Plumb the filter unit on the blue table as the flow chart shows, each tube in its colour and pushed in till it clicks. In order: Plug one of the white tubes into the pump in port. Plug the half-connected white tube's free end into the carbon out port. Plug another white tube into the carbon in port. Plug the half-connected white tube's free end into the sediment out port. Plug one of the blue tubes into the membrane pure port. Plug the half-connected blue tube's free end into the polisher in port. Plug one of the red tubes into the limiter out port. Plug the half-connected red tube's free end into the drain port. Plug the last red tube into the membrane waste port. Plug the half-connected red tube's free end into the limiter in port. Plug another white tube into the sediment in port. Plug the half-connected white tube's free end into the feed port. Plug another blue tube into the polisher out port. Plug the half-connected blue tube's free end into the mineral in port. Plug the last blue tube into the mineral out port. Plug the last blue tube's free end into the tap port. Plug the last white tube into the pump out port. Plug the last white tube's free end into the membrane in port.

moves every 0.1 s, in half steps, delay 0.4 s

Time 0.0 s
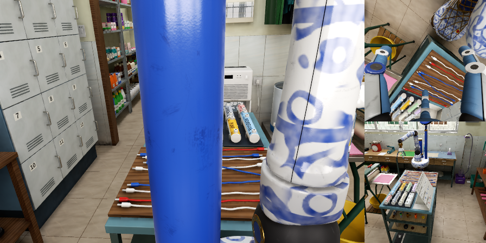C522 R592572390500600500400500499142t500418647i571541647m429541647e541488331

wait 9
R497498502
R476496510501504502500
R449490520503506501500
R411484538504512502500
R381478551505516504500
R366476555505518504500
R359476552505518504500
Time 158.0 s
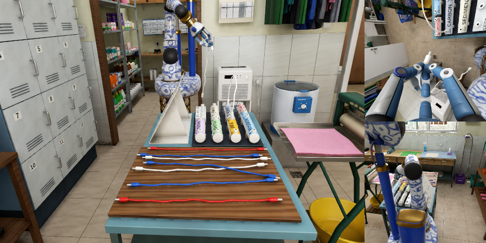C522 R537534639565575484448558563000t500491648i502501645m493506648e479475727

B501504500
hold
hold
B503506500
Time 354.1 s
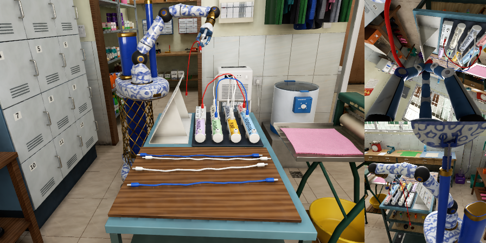C522 R525535658460573444583502444000t500492648i505504647m492507648e470489708

B500507488
B500508487
B500508487
B501508486
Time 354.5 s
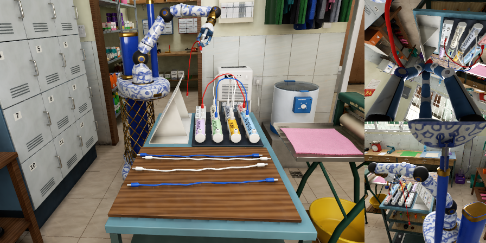C522 R526535657459573445581502442000t500492648i505504647m492507648e472489708

B501509485
B500510484
B500510484
B500510484
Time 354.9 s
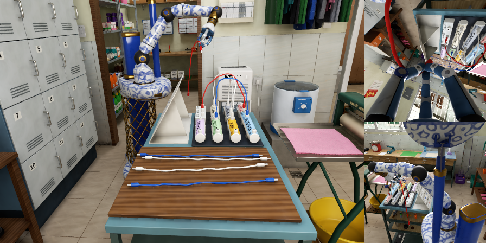C522 R526535654457573447579502439000t500492648i505504647m492507648e475489707

B500510484
B500511482
B500511482
B500511482
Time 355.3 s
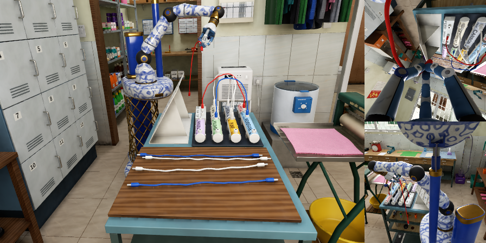C522 R527535651454573449576502435000t500492648i505504647m492507648e478489706

B500511482
B500512482
B500511482
B501511481
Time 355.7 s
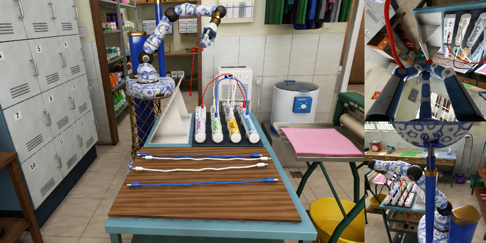C522 R528535647452573451573502431000t500492648i505504647m492507648e481489705

B501511481
B500512482
B500512482
B500511482
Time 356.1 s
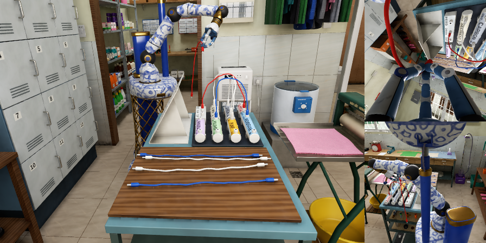C522 R529535644449573454569502428000t500492648i505504647m492507648e485489704

B500511482
B500511482
B500511483
B500510483
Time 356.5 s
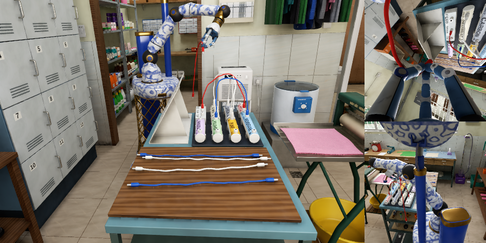C522 R529535640447573457565502424000t500492648i505504647m492507648e489489703

B500510483
B500509485
B500509485
B501509486
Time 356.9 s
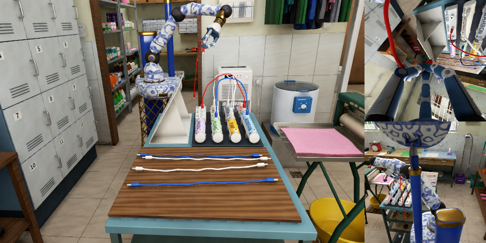C522 R529536636445573460561502421000t500492648i505504647m492507648e492489701

B501509486
B500508487
B500507488
B500507489
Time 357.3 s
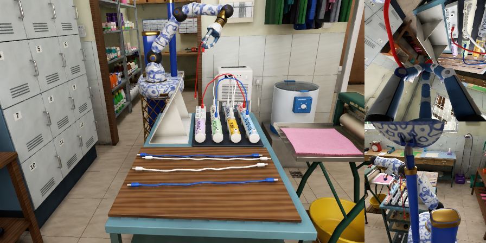C522 R529536634443573462558502418000t500492648i505504647m492507648e495489699

B500507489
B500506491
B500505492
B500504492
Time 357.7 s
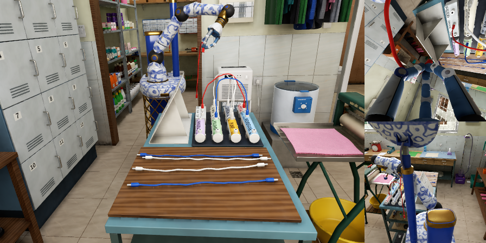C522 R529535630442573464554502416000t500492648i505504647m492507648e498489698

B500504493
B500504495
B500503496
B500502496
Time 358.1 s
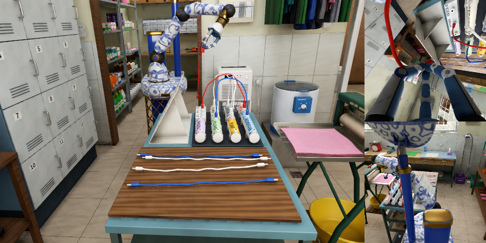C522 R529535628441573466552502414000t500492648i505504647m492507648e500489697

hold
hold
B500501499
B500502497
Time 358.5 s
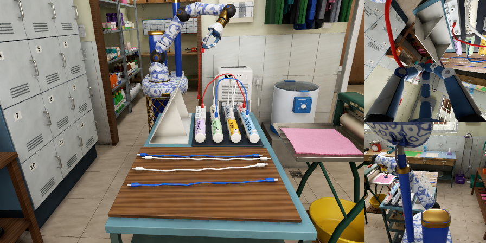C522 R529535627440573467550502414000t500492648i505504647m492507648e501489696

B500503495
B500504493
B500506490
B500508488
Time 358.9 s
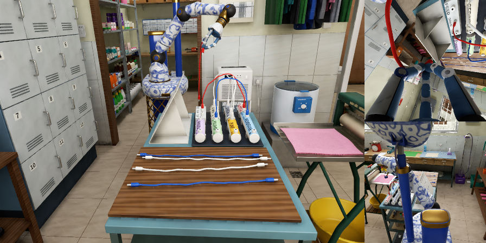C522 R528535627440573467550502413000t500492648i505504647m492507648e501489696

B500509486
B500509485
B500510483
B500511483
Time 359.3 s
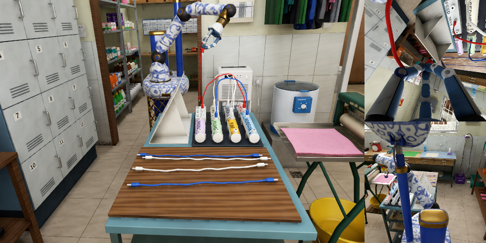C522 R528535625439573469548502412000t500492648i505504647m492507648e502489695

B500511483
B500510483
B500510484
B501509485
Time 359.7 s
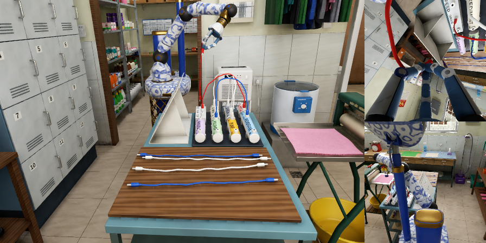C522 R528535623438573471545502411000t500492648i505504647m492507648e505489693

B501508486
B500507488
B500506491
B500504494
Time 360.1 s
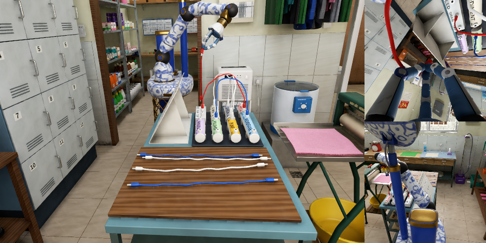C522 R527535619437573474540502408000t500492648i505504647m492507648e507489691

B500502496
B500502499
B501506500
B502512500
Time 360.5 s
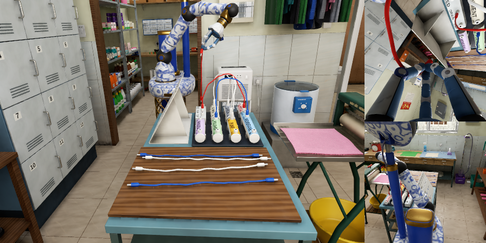C522 R527535617436573477536502407000t500492648i505504647m492507648e509489689

B503520500
B503527500
B504533500
B505539500
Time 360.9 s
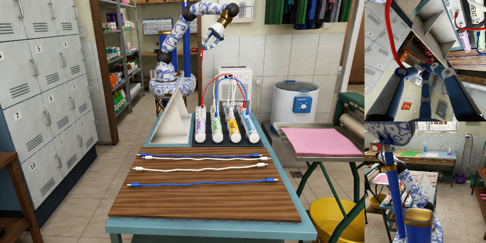C522 R527535616436573477536502407000t500492648i505504647m492507648e511489688

B506543500
B507547499
B507549499
B507550500
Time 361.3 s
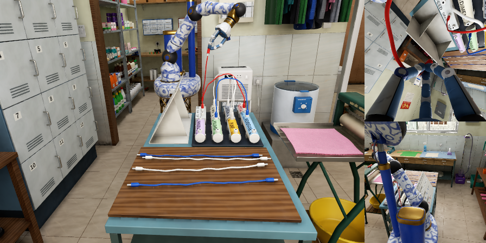C522 R538535614436573477536502407000t500492648i505504647m492507648e521489686

B507551500
B507550500
B507546499
B507543499
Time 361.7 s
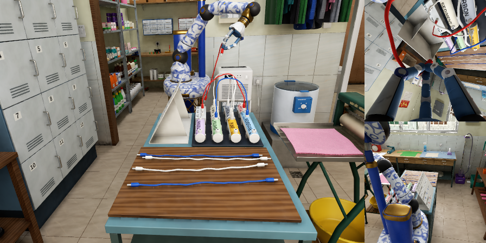C522 R556536609435573477536502407000t500492648i505504647m492507648e540489682

B505538500
B504533500
B504526500
B503519500
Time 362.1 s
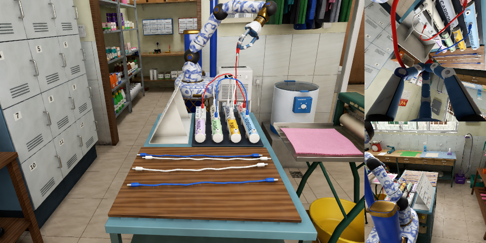C522 R575536605435573477536502407000t500492648i505504647m492507648e560489677

B502512500
hold
hold
hold
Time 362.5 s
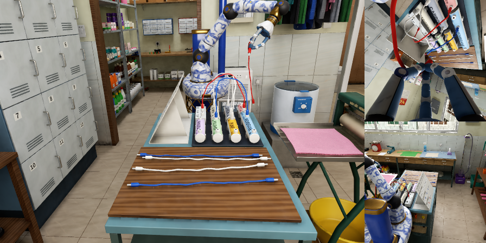C522 R591535601435573477536502407000t500492648i505504647m492507648e574489674

hold
hold
hold
hold
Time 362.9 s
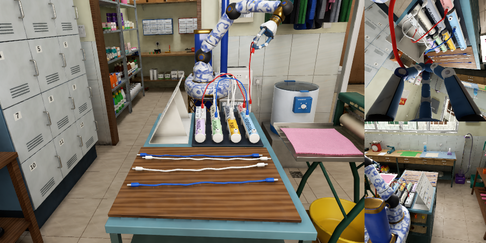C522 R593535601435573477536502407000t500492648i505504647m492507648e577489673

hold
hold
hold
hold
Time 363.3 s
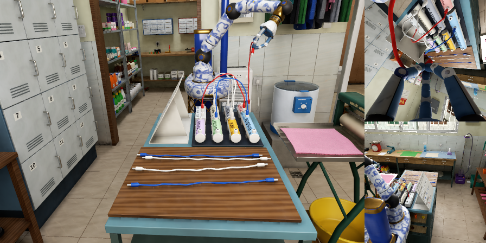C522 R593535601435573477536502407000t500492648i505504647m492507648e577489673

hold
hold
hold
hold
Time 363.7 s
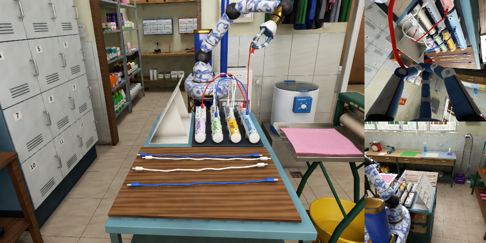C522 R593535601435573477536502407000t500492648i505504647m492507648e577489673

hold
hold
hold
hold
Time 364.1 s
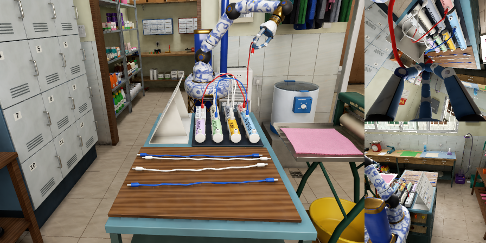C522 R593535601435573477536502407000t500492648i505504647m492507648e577489673

hold
hold
hold
hold
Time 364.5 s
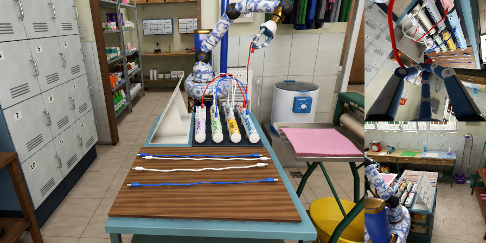C522 R593535601435573477536502407000t500492648i505504647m492507648e577489673

hold
R498522501509506495500
R496550500517510490500
R494586494527516487500
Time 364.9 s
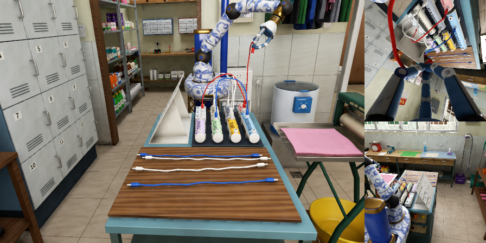C522 R593535601435573477536502407000t500492648i505504647m492507648e577489673

R491612489535518484500
R491626473532514484500
R487628459527506487500
R479624448525502488500
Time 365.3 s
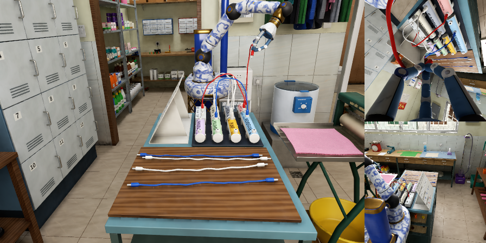C522 R593539601437575482533505406000t500492648i505504647m492507648e577490671

R470618441525500488500
R461612437525500488500
R461602442523500489500
R467590459520498491500
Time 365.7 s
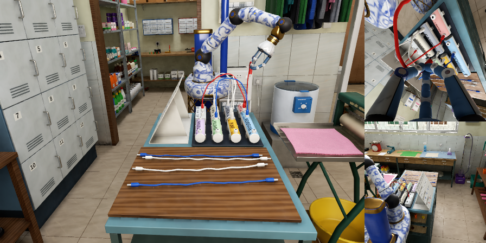C522 R591566597444583507525525406000t500492648i505504647m492507648e581499658

R475578473512498493500
R484554488506500494500
R490534494
R496516498
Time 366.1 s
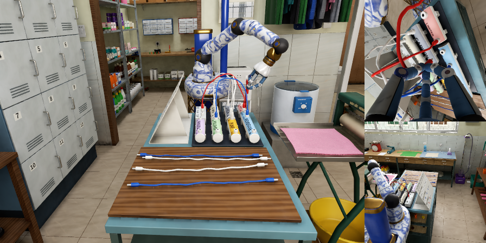C522 R585589585450584523526540412000t500492648i505504647m492507648e580513640

hold
R500500500
hold
hold
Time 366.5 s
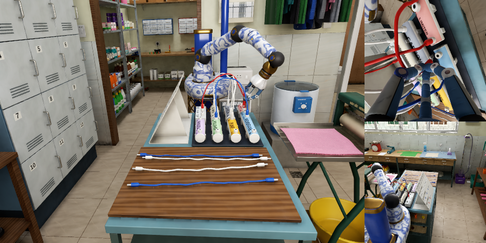C522 R581602582454584529528545415000t500492648i505504647m492507648e579521633

hold
hold
hold
hold
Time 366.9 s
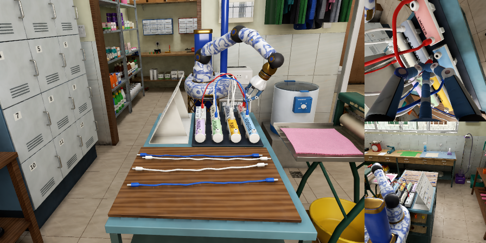C522 R581603581454584528528544415000t500492648i505504647m492507648e579521633

hold
R510504506494500497500
R519510512484500493500e513472530
R515510510e511478526
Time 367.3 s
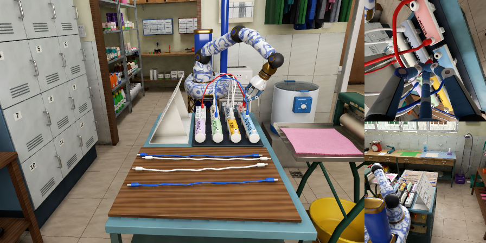C522 R581602581454584528528544415000t500492648i505504647m492507648e579521633

R501510502
R493512495
R491510496
R495506499
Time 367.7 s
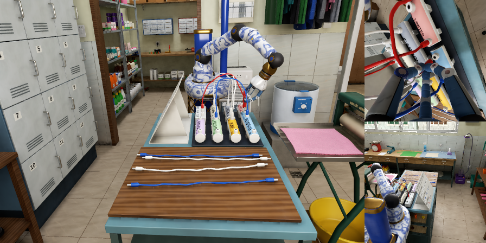C522 R583604582456586524529539413000t500492648i505504647m492507648e580518636

R500506500
R503506501
R501506502m509493494
R500506500
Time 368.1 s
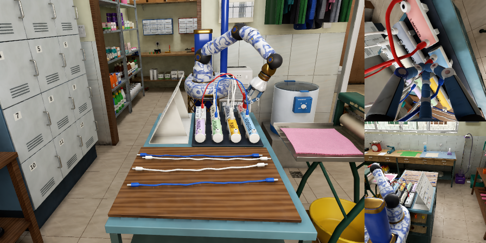C522 R582606582456587522529537412000t500492648i505504647m492507648e580518637

hold
hold
hold
R499506503
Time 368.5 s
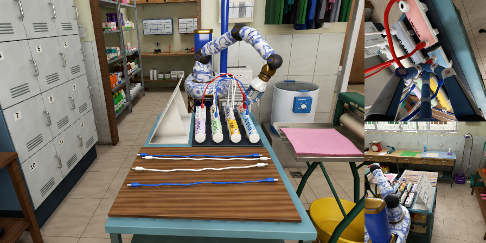C522 R582607582456587522529537412000t500492648i505504646m492507648e581518636

R500510500
R500514500
R500516500
R500516500
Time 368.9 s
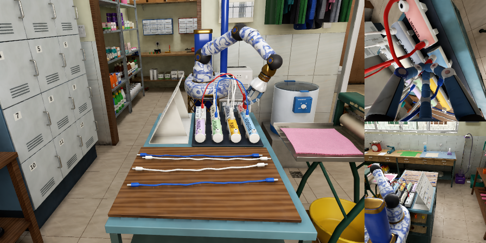C522 R583607582456587522529537412000t500492648i505504646m492507648e581519636

R502518499
R500520500
R500522500
R500522500
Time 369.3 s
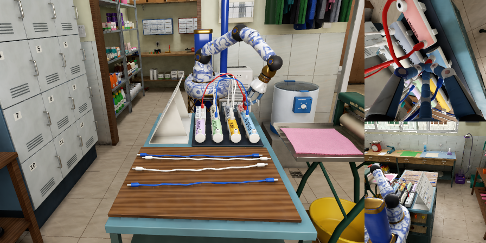C522 R583609582456587522529537412000t500492648i505503646m492506648e581520636

R500500500
hold
hold
hold
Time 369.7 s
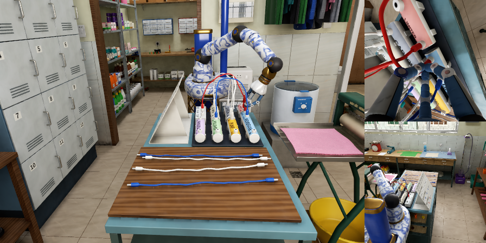C522 R583610582456587522529537412000t500492648i505503646m491505647e581521635

hold
hold
R501504502
Rt500505497i498498497m506497496
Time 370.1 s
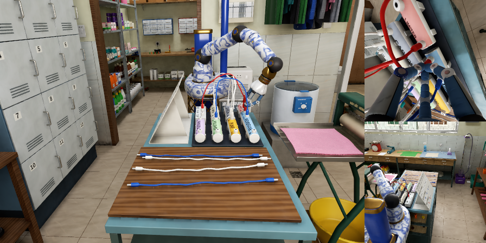C522 R583610582456587522529537412000t500492648i505503646m491504647e581521635

Rt500495498i506503499m498502498
Rt500489499i512507500m492505499
R500504500t500488499i512507501m491506500
Rt500489501
Rt500492500
Rm499501500
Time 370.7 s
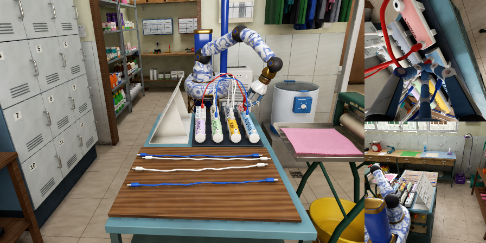C522 R583610582456587522529537412001t500491647i505503646m491505647e581521635

hold
hold
R502494499t500499501
R506488499t500500501
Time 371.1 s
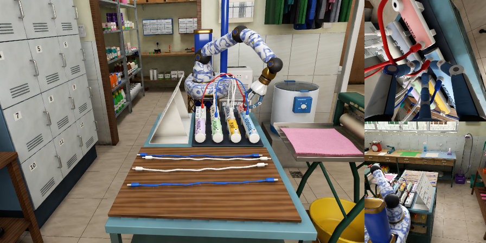C522 R583611582456587522529537412026t500478646i517510646m482510647e581521635

R514470496499498498500t500501501
R526452497
R545440522498490501500t500502500
R562440559498480501500t500502500
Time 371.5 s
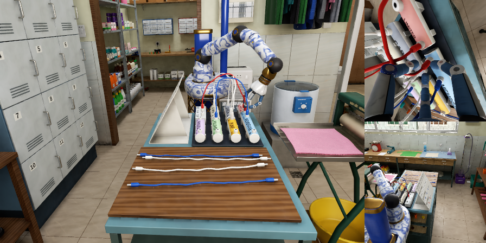C522 R583611582456587522529537412028t500476646i518511646m482511646e581521635

R572446592497472499500
R576452611497468499500
R572460620497464499500
R566470626497460502500t500498500i502501500m498501500
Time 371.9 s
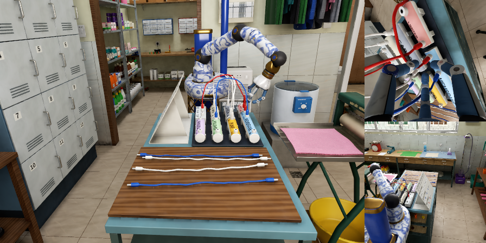C522 R589602582456588520532536413027t500477647i518511646m482511646e582518638

R550492633497456502500i503501500
R534516638497452499500m498501500
R509544634497450499500e489460588
R487566624496452500500
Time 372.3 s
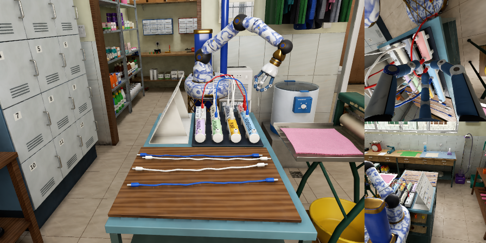C522 R604592603454588507552534421026t500479647i518511646m482511646e585504656

R474590603496456500500
R474604578497460499500
R476614551499468498500
R481618527499476498500
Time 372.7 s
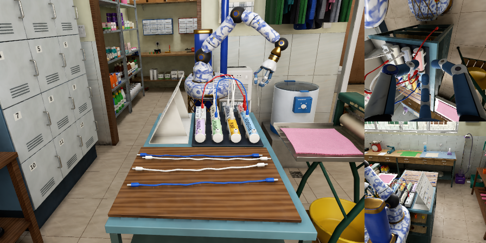C522 R611595631454588488575532442031t500477647i520512646m480512646e584494675

R484618505499484498500
R486620492500486500500
R489616485501488497500
R489612485501490497500
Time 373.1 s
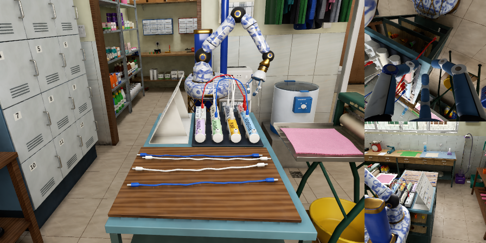C522 R606616647460587473589530466031t500477647i521512646m480512646e588496685

R490590487499492498500
R494566490499494498500
R497532495
R499510498501498497500
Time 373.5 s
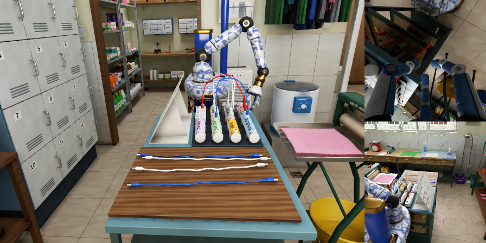C522 R604641647462587468592531475031t500477647i521512646m480512646e602511686

R500500500
hold
R499500498
R492510493502500499500
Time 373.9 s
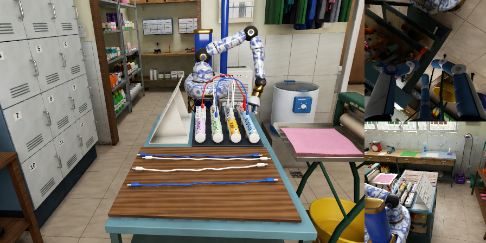C522 R602655645464587466593530479031t500477647i521512646m480512646e608523686

R483522487504500500500
R472538477508500498500
R464552470510498497500
R462558471508498498500
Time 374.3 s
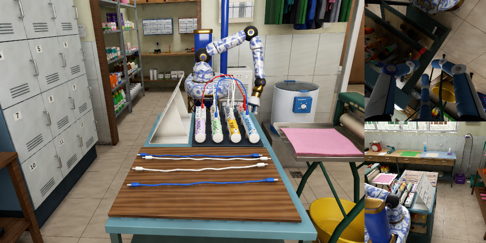C522 R602656645465587466593529479031t500477647i521512646m480512646e608523686

R470554476504500500500
R477552481
R482548485t500503499i498499500m502499500
R486538487t500506499i496498500m504498500
